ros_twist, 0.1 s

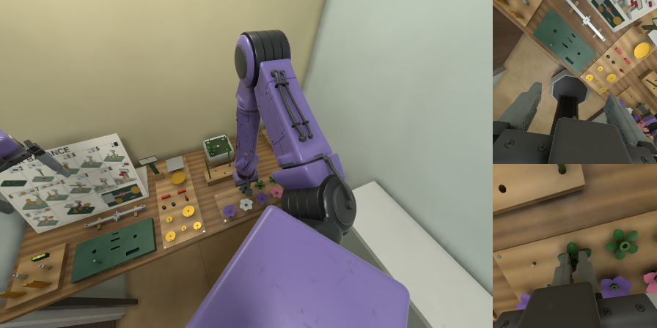R 333 -391 38, 7 -5 -100, -59 -81 0, 13. L 565 37 404, 0 0 -100, 0 -100 0, 94. Base. Head -55 52. Camera 94 -62 730, 35 -50 -79, -82 -58 0

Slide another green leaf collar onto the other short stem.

right_twist: {linear: {x: 0.019, y: -0.026, z: 0.218}, angular: {x: 0.00, y: 0.00, z: 0.00}}
right_gripper: {position: 0.008}
left_twist: {linear: {x: 0.000, y: 0.000, z: 0.000}, angular: {x: 0.00, y: 0.00, z: 0.00}}
left_gripper: {position: 0.094}
cmd_vel: {linear: {x: 0.000, y: 0.000}, angular: {z: 0.00}}
head: {pan: 0.00, tilt: 0.00}
